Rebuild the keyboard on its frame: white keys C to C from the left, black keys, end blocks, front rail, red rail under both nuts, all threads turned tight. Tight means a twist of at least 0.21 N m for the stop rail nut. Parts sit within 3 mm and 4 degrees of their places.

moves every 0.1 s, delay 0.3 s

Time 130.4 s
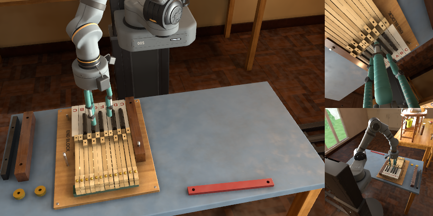C543 R445684443499600499402498480053e474567474

R449500489
R448500488
R448501489
R448501489
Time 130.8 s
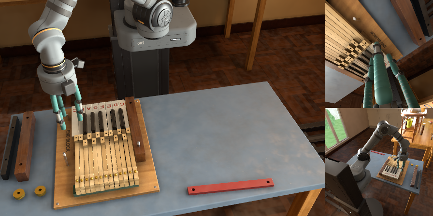C543 R423684438499600500402499480053e457572469

R450501489
R456504491
R464509492
R478514495
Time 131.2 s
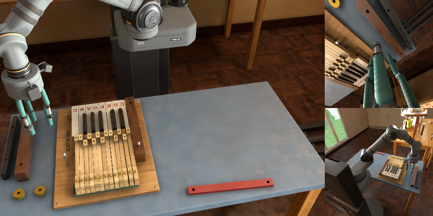C543 R400684433499600500402499481053e440579466

R491516498
R499510499
Re504503500
hold
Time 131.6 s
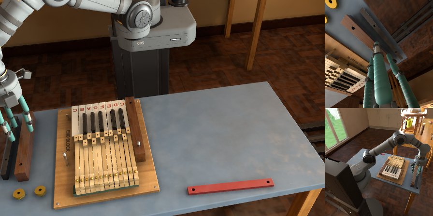C543 R386689431499600500402499480053e428588463

hold
R500507499
R500513499
R500514500
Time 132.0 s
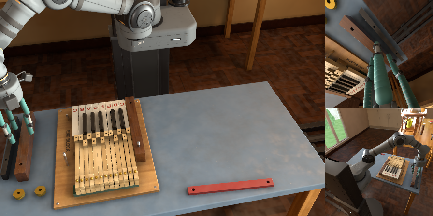C543 R386690430498600499402498481053e428590463

R500510500
R500506500500501500500
hold
hold
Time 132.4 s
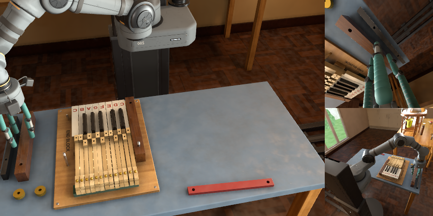C543 R386695430498600499402498481053e427592462

R500499500500500500482
hold
R500500500
hold
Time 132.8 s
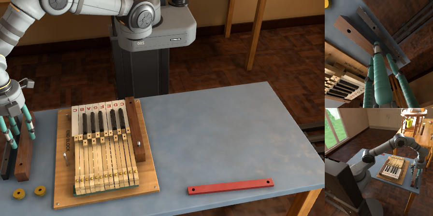C543 R386696430498600499402498481053e427593462

hold
hold
hold
hold
